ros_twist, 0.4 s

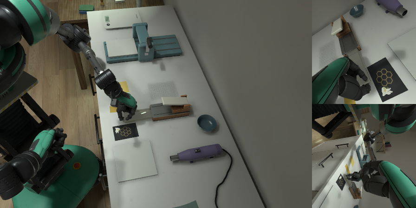R 383 -26 1087, 33 58 -74, -75 63 17, 0, tips 33 78 94, 29 110 122, 5 40 64, -10 38 59, -22 38 54. L 380 264 889, -6 -27 -96, -65 -72 24, 1, tips 15 -34 125, 16 -60 126, 6 -40 63, -10 -38 59, -21 -37 54. Camera 776 -222 1815, -28 54 -80, 85 53 6

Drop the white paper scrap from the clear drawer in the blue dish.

right_twist: {linear: {x: 0.000, y: 0.000, z: 0.000}, angular: {x: 0.00, y: 0.00, z: 0.00}}
right_gripper: {position: 0.000}
right_thumb: {thumb_x: 0.000, thumb_y: 0.000, thumb_z: 0.000}
right_index: {index_x: 0.000, index_y: 0.000, index_z: 0.000}
right_middle: {middle_x: 0.000, middle_y: 0.000, middle_z: 0.000}
right_ring: {ring_x: 0.000, ring_y: 0.000, ring_z: 0.000}
right_little: {little_x: 0.000, little_y: 0.000, little_z: 0.000}
left_twist: {linear: {x: 0.003, y: -0.007, z: -0.005}, angular: {x: 0.60, y: -0.35, z: 0.20}}
left_gripper: {position: 0.001}
left_thumb: {thumb_x: 0.000, thumb_y: 0.000, thumb_z: 0.000}
left_index: {index_x: 0.000, index_y: 0.000, index_z: 0.000}
left_middle: {middle_x: 0.000, middle_y: 0.000, middle_z: 0.000}
left_ring: {ring_x: 0.000, ring_y: 0.000, ring_z: 0.000}
left_little: {little_x: 0.000, little_y: 0.000, little_z: 0.000}
